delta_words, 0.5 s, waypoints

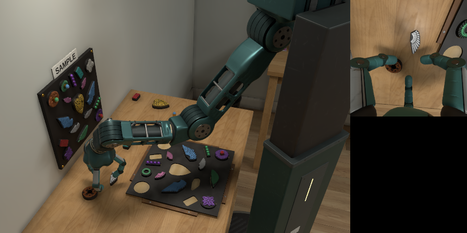R -233 859 784, 1 100 1, 81 0 -59, 56, tips 0 -36 142, 32 18 142, -31 18 142. Base. Camera 906, 0 61 79, 100 0 0

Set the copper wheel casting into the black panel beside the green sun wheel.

R left 49 down 16 near 22 tipnear 1 ccw 8 open 1t500500500i500500500m500500500 B500500500
